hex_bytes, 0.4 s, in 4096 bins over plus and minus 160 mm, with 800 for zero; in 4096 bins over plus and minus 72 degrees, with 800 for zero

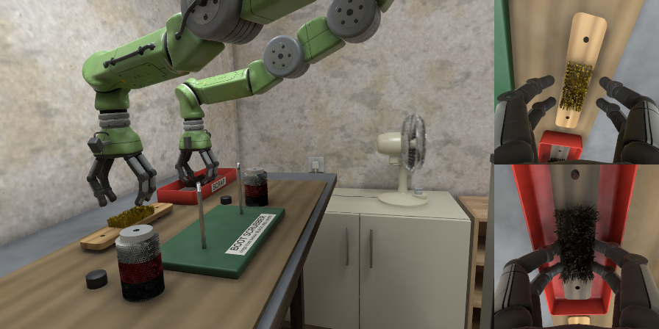R -160 220 989, 0 100 -1, 94 0 -34, 41, tips 18 -28 145, 18 29 146, -18 29 146, -18 -28 146. L -269 183 686, 0 100 0, -99 1 16, 63, tips 18 40 147, 18 -39 146, -18 -40 147, -18 39 146. Base. Camera 267, -1 18 98, 100 6 0

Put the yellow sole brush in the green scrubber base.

8017FF85B800800800CB68008008008008008008008008008008008008107FD9D07FD7FD8C07EC800800800800800800800800800800800800800800800
